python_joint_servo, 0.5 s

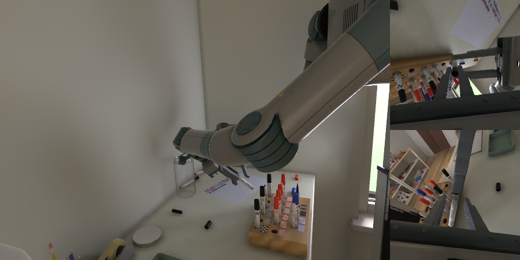R joints 5 19 -7 94 77 -98 -45, 421 -125 148, -21 82 -53, 80 -17 -58, 46. L joints 48 11 -74 72 98 -81 50, 444 -100 171, -58 -46 -67, 15 -87 46, 16. Torso joints 920. Base. Camera 476 742 530, 12 -97 -21, -99 -11 -8
right.servo_j([0.082, 0.327, -0.126, 1.641, 1.351, -1.717, -0.788])
right.gripper.move(0.046)
left.servo_j([0.845, 0.186, -1.298, 1.258, 1.703, -1.406, 0.879])
left.gripper.move(0.016)
torso.move(0.920)
base.move(0.000, 0.000, 0.000)

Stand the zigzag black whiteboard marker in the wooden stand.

right.servo_j([0.083, 0.353, -0.022, 1.593, 1.427, -1.701, -0.696])
left.servo_j([0.878, 0.236, -1.315, 1.401, 1.651, -1.398, 0.995])
left.gripper.move(0.010)
